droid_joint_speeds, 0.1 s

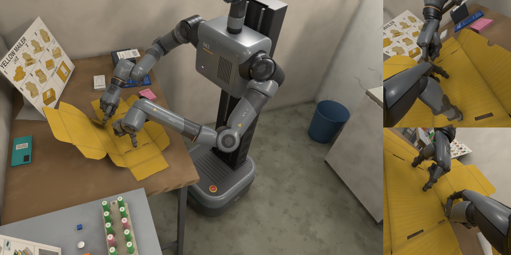R joints -4 51 -15 129 30 -52 9, 531 -246 830, 31 -5 -95, 83 50 24, 0, tips 35 78 95, 30 112 120, 6 40 65, -13 37 60. L joints 45 14 -39 90 62 -78 -32, 541 -91 817, 0 -2 -100, -2 100 -2, 60, tips 20 7 123, 28 -96 125, 6 -44 67, -13 -42 60. Torso joints 571. Base. Camera 909 673 1743, -49 -49 -72, -75 66 5

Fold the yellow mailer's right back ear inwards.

[-0.01, 0.00, 0.01, 0.00, 0.01, 0.01, -0.01, 1.00, 0.000, 0.000, 0.000, 0.000, -0.015, 0.000, 0.000, 0.000, 0.000, 0.000, 0.000, 0.000, 0.00, 0.00, 0.00, 0.00, 0.00, 0.00, 0.00, 0.53, 0.000, 0.011, 0.000, 0.000, -0.010, 0.000, 0.000, 0.000, 0.011, 0.000, 0.000, 0.000, 0.000, 0.000, 0.000, 0.00]
